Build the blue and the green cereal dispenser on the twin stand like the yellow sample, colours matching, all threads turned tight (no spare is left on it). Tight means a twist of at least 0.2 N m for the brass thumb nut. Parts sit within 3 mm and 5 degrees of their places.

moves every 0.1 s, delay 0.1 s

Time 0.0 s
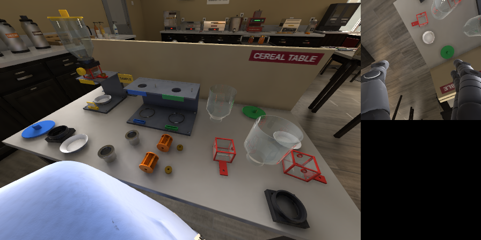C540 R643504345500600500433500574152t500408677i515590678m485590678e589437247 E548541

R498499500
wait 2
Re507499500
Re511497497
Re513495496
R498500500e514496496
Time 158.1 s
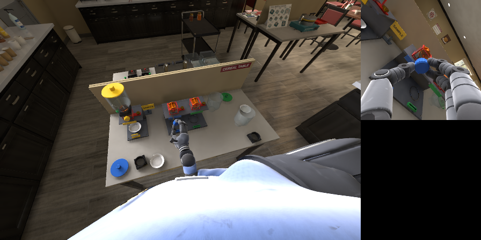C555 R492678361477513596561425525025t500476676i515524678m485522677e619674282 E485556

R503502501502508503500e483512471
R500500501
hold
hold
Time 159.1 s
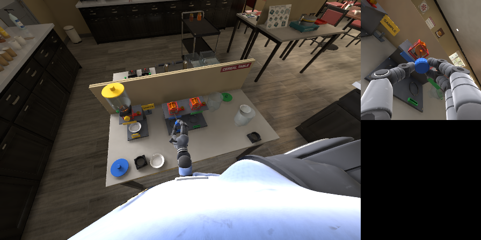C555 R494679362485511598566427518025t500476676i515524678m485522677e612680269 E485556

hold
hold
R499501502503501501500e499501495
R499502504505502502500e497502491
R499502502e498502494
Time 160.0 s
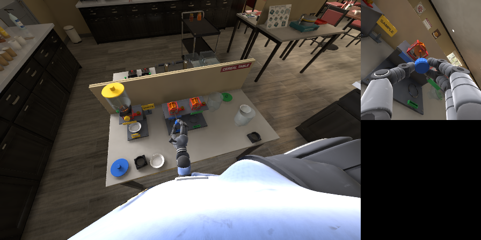C555 R494680363487506599567427513025t500476676i515524678m485522677e610681266 E485556

R499499499
R499499500
R498499503e499501497
R497500507500501499500e496502493
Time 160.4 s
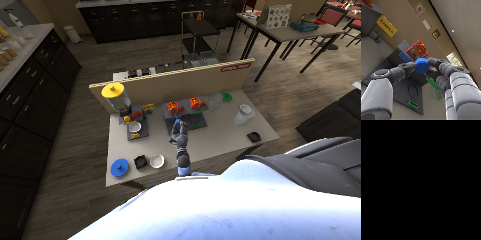C555 R494680364487506599567427513025t500476676i515524678m485522677e610681265 E485556

R497500508e495502492
R497499507500500500500e497501492
R497499505e499502491
R498498504e498502491
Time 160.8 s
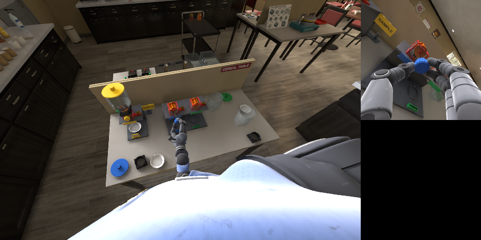C555 R493681367488506599567427513025t500476676i515524678m485522677e608682263 E485556

R499498502e500500495
hold
R499499499
hold
R499499500i500482493m500488496
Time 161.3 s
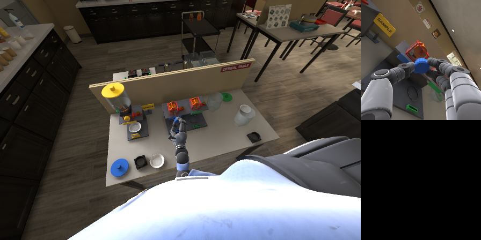C555 R493681369488506599567427513025t500476676i515524678m485522677e607683260 E485556

R497499507e496502495
R495499515e491504490
R494499520e490504498
R493499521e493502510
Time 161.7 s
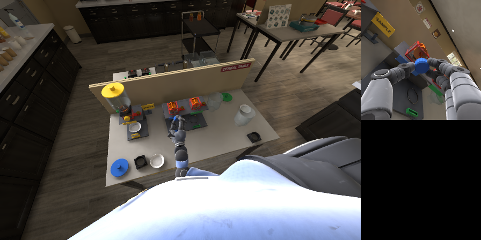C555 R491680373488506599567427512025t500476676i515524678m485522677e605684258 E485556

R494499521e495501516
R495498519e496501515
R495499514e497500512
R496498510
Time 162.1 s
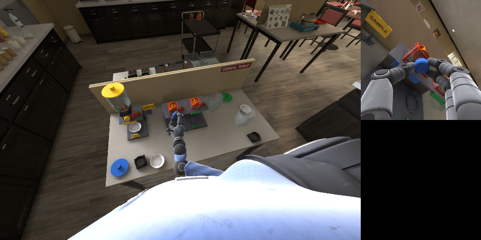C555 R489681382488506599567427512025t500476676i515524677m485522677e601685263 E485556

R497498507
R497499506
R498499503
hold
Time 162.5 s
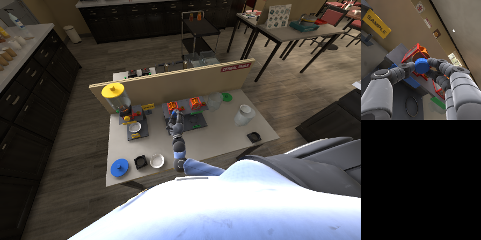C555 R488681385488506599567427513025t500476676i515524677m485522677e600685266 E485556

hold
Rt500509497i500491497m500494498
Rt500499500i500499500m500499500
R499499500t500498500i500501500m500501500
Rt500497500i500502500m500503500
Rt500497500i500504500m500504500
Rt500492500i500508500m500509500
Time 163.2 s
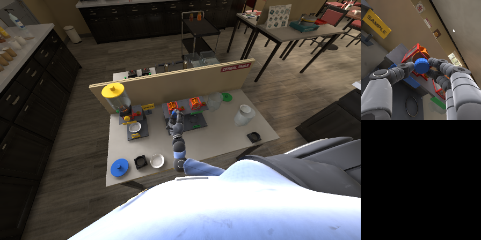C555 R488681385487506599567427513029t500473676i515526678m485524677e600685266 E485556

Rt500484500i500517500m500517500
R500498497t500477500i500522500m500523500
R503498489t500474500i500526500m500527500
R504499480500499499500t500473500i500527500m500528500
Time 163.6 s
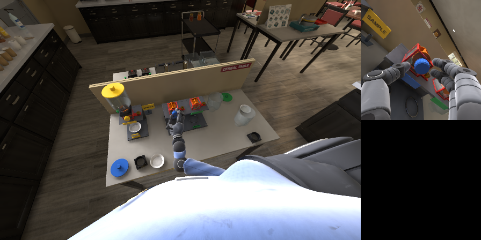C555 R488681385487506599567427513060t500458676i515541678m485539678e600685266 E485556

R503503475501495495500t500462499i500527500m500528500
R500505477502490492500t500466498
R498505481504487490500t500486500e544480513
R496505483505485489500t500500501
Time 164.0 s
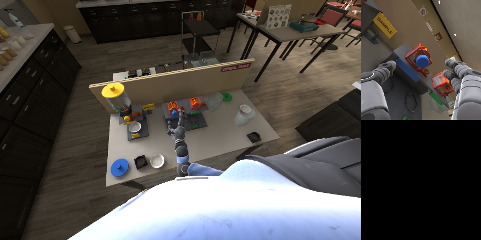C555 R489681377481505598562423516128t500422676i515573678m485572678e608682263 E485556

R494506485505484488500
R493505485505484488500t500504500
R493505486505484489500t500502500
R494505486505484489500
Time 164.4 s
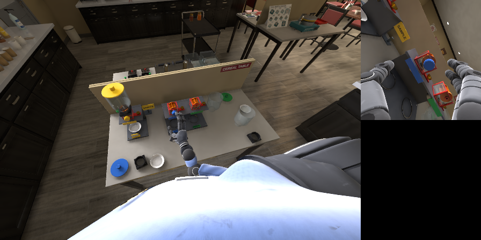C555 R486684370459504591542412522131t500422677i515575678m485575678e628671272 E485556

R494505487506484489500
R494505487506484489500
R494504488506484490500
R494503489507484490500e528469529
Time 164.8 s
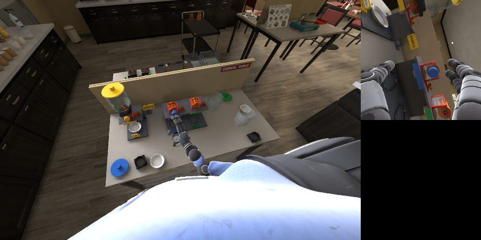C555 R483687365443505582525406522130t500423677i515575678m485575678e637663278 E485556

R494505488507484490500
R494504488507484490500
R493504488507484489500
R493504489507484489500
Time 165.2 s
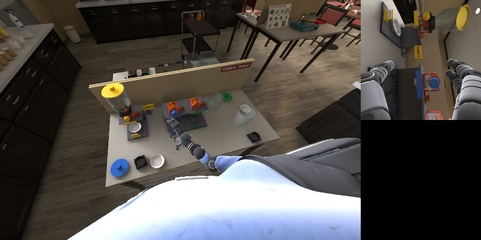C555 R481689360428507569506401516130t500423677i515575678m485575678e646653288 E485556

R493504489508484490500
R494504488508484490500
R494505488508484490500
R493504488509484490500
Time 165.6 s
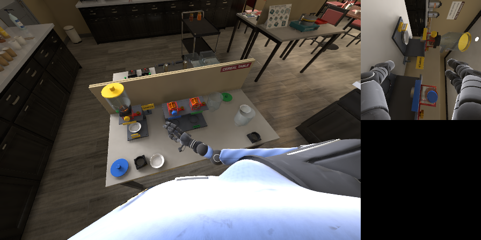C555 R478692355416512553489401504130t500423677i515575678m485575678e651644296 E485556

R493504489509485490500
R493504488509485490500
R492505487510485490500
R492505487511486490500
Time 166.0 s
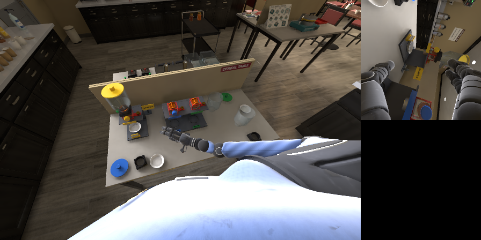C555 R474694349408519534474405485130t500423677i515575678m485575678e653636306 E485556

R491505487511486490500
R491505486511487490500e498489520
R491505486511488490500
R491506485512488489500
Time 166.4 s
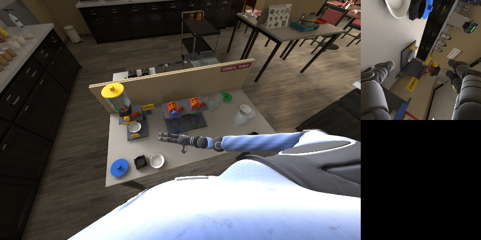C555 R471697344406527522467412467130t500423677i515575678m485575678e652634311 E485556

R491505485512489489500
R490506484513490489500
R489507482513491489500
R489507482513492489500
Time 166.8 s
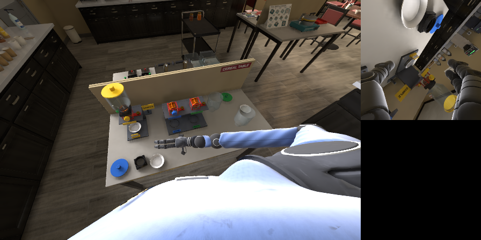C555 R468700337409538514461426446130t500423677i515575678m485575678e649633317 E485556

R489507481513493488500
R489508480513494487500
R488508480514496487500
R488509479514497487500
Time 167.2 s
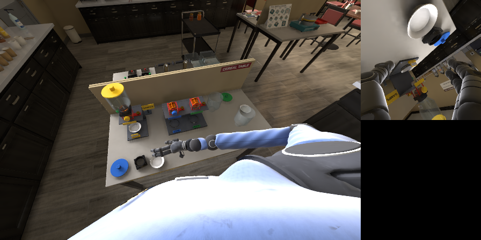C555 R464705330415550513456445429130t500423677i515575678m485575678e644637320 E485556

R488511477513498486500e479522499
R487513477512498485500
R487518478512499485500
R489521480511500485500
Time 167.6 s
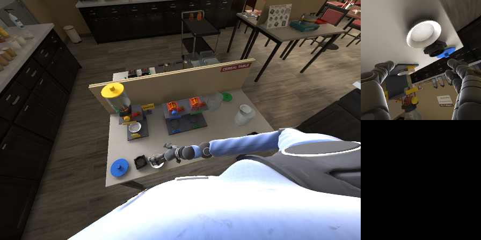C555 R459710321425563521451469418130t500423677i515576678m485575678e635647319 E485556

R493521485509501487500
R496518491507501490500
R498511496504501494500
hold
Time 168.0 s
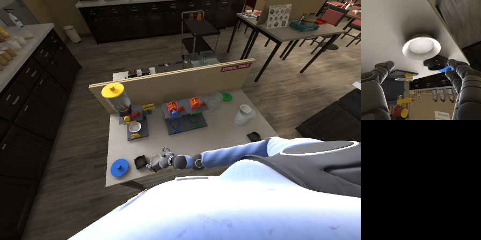C555 R457719316437572530448490415130t500423677i515576678m485575678e625659313 E485556

hold
R499500499
hold
hold
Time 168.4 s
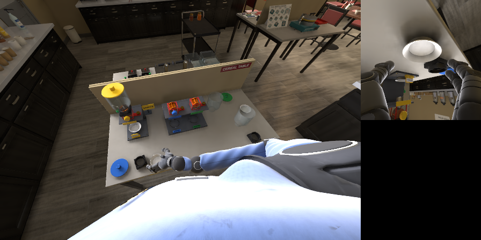C555 R456720316439573531447492415130t500423677i515576678m485575678e623661312 E485556

hold
R500500498
hold
hold
hold
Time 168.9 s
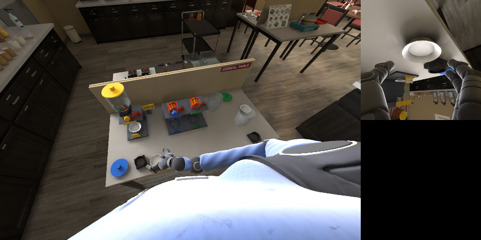C555 R456720316439573531447492415130t500423677i515576678m485575678e623661311 E485556

R499507498t500508500i500492500m500491500
R498515497500501500500t500512500i500488500m500487500
R498517497i500488500m500487500
R498514498t500507500i500488500m500489500
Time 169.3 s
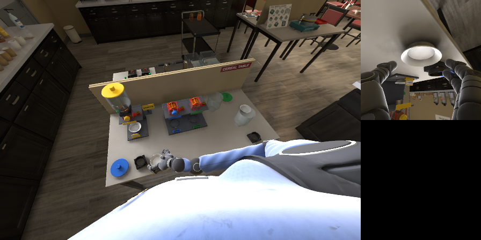C555 R456724315439573531447492416113t500432677i515567678m485566678e623662310 E485556

R499508499t500504500i500495500m500494500
Rt500505500i500495500m500496500
Ri500499500m500499500
Rt500501500i500493500m500494500
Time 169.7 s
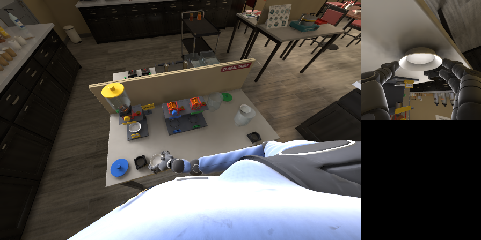C555 R456727315439573531446492416099t500437677i515560678m485558678e622663309 E485556

Rt500510501i500487500m500487500
Rt500519500i500481499m500481499
Rt500517500i500485500m500487500
Rt500515499i500483499m500492499
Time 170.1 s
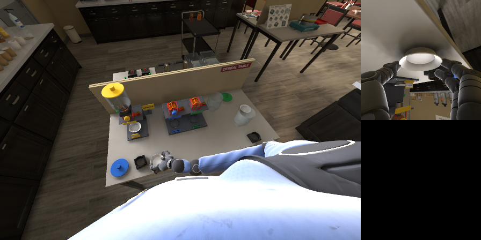C555 R456727315439573531446492416087t500441677i515558678m485542677e622663309 E485556

Rt500509499i500485499m500501500
Rt500505500i500487500m500504501
Rt500503500i500488500m500506501
Rt500502500i500490500m500505500
R500498499t500501500i500491500m500504500
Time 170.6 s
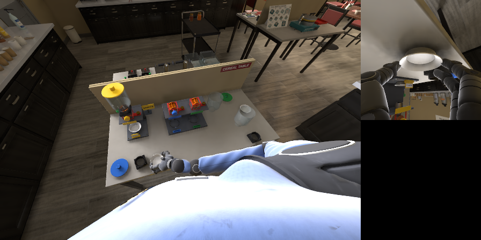C555 R456727315439573531446492416090t500439677i515558678m485545678e622663309 E485556

R501492501499501500500i500492500m500504500
R503485504496503499500t500502500i500493500e505491511
R507482511492506499500t500502500i500494500e507485519
R511483517489509498500
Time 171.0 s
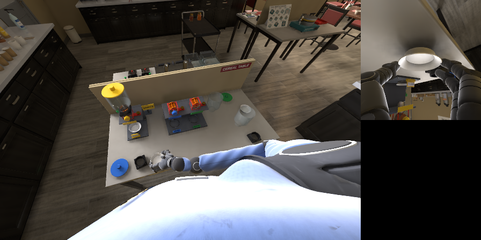C555 R457724316441575530444489418093t500437676i515557678m485549678e623662311 E485556

R513485519487510497500m500501500
R513487519488511496500
R513489519489511496500i500495500
R513489519490512495500t500502500
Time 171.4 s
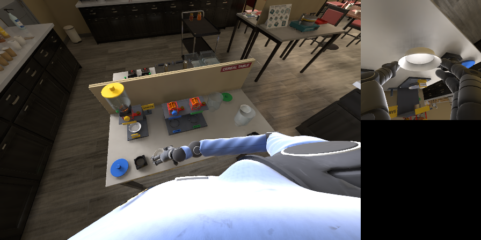C555 R462718324448581526431478431094t500437676i515557678m485549678e624656319 E485556

R514489520492514494500
R515489521496516494500
R516489523499517494500e479500518
R516490523504517494500
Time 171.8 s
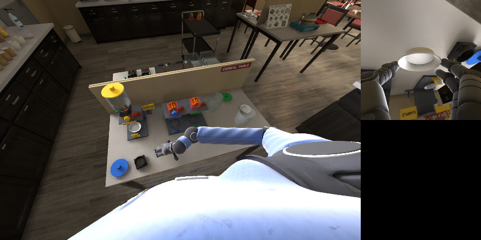C555 R470713334460586530416478451094t500436676i515556678m485550678e618654328 E485556

R514491522507516495500
R511494516508513496500
R509496512508510497500e500491514
R508497511508509498500e503472534
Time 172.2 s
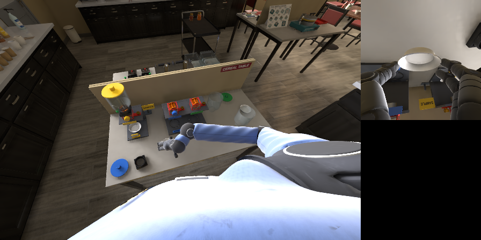C555 R475710342470585544408485465094t500436676i515556678m485550678e614656328 E485556

R507497511507508499500e498464545
R506497510507507499500e491464546
R506498509506506499500e490469539
R506498508505505500500e489476529
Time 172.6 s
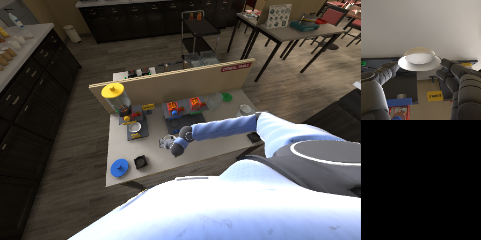C555 R478709347477580556404490474094t500436676i515556678m485550678e612644345 E485556

R507498509505505500500e490482522
R510499517506506499500e493478522
R515500527506506499500e495469526
R514500529504504500500e495464528
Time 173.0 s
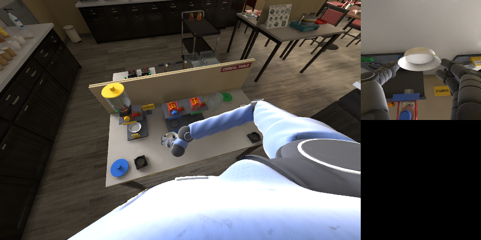C555 R483709354481574564402492481094t500436676i515556678m485550678e606633357 E485556

R510500524e496466525
R508502520e496467522
R508501520e492462525
R508502520e486455528
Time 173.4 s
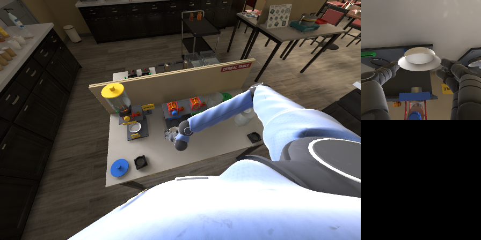C555 R488710364482572567402491483094t500436676i515556678m485550678e602617369 E485556

R505504521e481453529
R503507522e480455525
R502508523e486462519
R501509523e489469514
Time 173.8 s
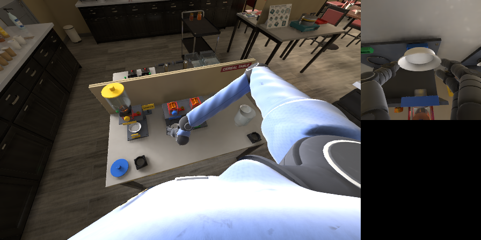C555 R490713374482572567402492483094t500436676i515556678m485550678e593597382 E485556

R497512527
R493514529
R491512527
R492508524e496493503
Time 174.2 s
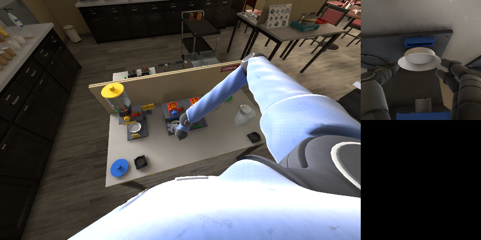C555 R488719386483573566402492484094t500436676i515556678m485550678e586588386 E485556

R494505519e508502498
R496504517e514507495
R495503515e512508495
R496501513
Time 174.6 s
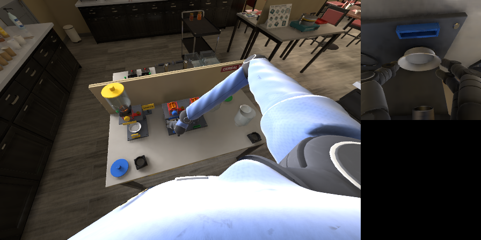C555 R486722395483573566402492484094t500436676i515556678m485550678e589590385 E485556

R496500506
hold
hold
hold
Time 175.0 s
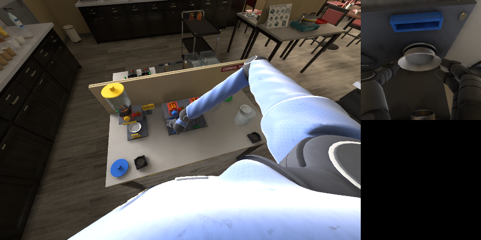C555 R485722397483573566402492483094t500436676i515556678m485550678e589590385 E485556

hold
hold
R500498499
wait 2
R498499498
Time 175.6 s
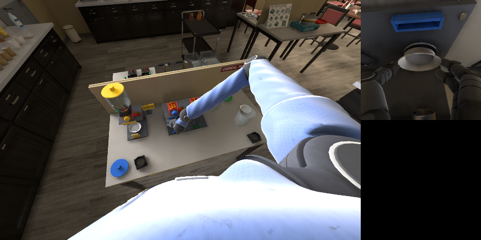C555 R485722397483573566402492483094t500436676i515556678m485550678e589590385 E485556

R498499497
R498499497
R499500498
R499502499
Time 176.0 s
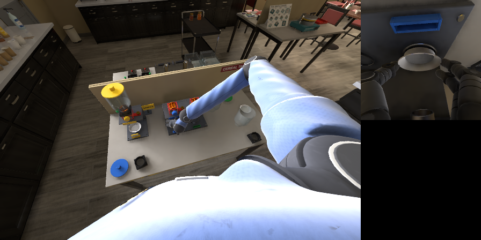C555 R485722397483573566402492483094t500436676i515556678m485550678e589591385 E485556

R499503499
R499503499
R499502499
hold
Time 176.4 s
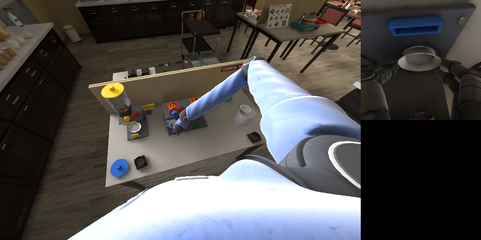C555 R485724397483573566402492483094t500436676i515556678m485550678e588591385 E485556

hold
hold
R500498498t500501500i500498500
Rt500501500i500499500
Rt500498500i500502500m500502500
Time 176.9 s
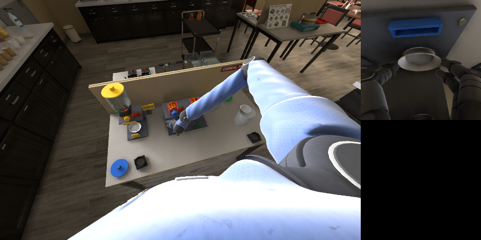C555 R485724396483573566402492483095t500436676i515556678m485550678e587591385 E485556

Rt500497500i500503500m500503500
Rt500496500i500504500m500505500
R500498497t500493500i500508500m500512500
R502495490t500488500i500515500m500521500
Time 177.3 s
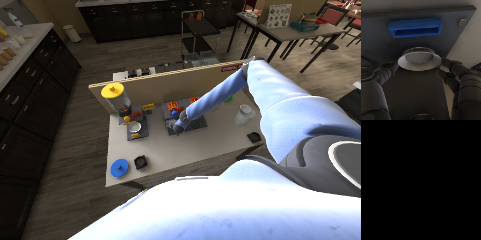C555 R485724396483573566402492483102t500432676i515560678m485553678e587591385 E485556

R504491481t500488500i500515500m500520500
R506488472t500494500i500510500e506499499
R508486468
R512487474m500502500
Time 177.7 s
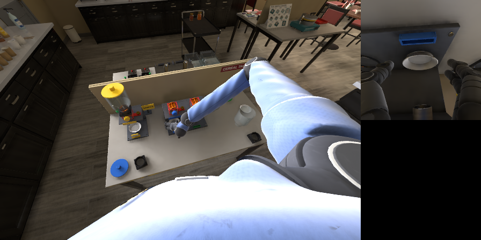C555 R487721388482573566402492483131t500421676i515575678m485574678e590592384 E485556

R518487483t500501500
R529485493499499499500
R540483499497497498500e535461497
R547481504496496497500e548456492
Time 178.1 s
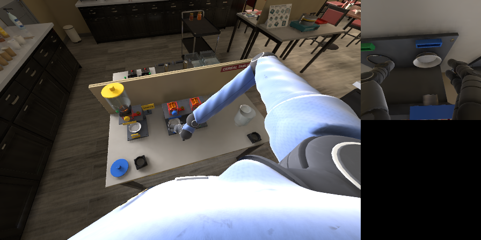C555 R500714382482574564402493481130t500423676i515575678m485575678e600582383 E485556

R551481506495495497500e553455486
R551480508494495497500e554453482
R552481508494495497500e558458474
R551481509494495497500e558461469
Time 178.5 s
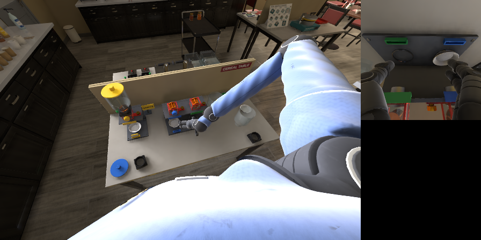C555 R519707385481579558403495476130t500423676i515575678m485575678e616567379 E485556

R551483510493495496500e558467464
R550483511493496496500e557474458
R551483512494496497500e557479454
R552483514495496497500e554484451
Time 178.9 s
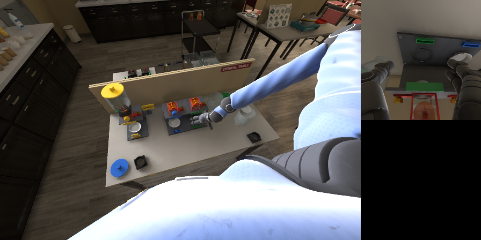C555 R540701389481585549405496469130t500423676i515575678m485575678e640554364 E485556

R551485514495496497500e550491449
R550483516495497497500
R548486516496498497500e538502453
R548487517497498498500e539512447
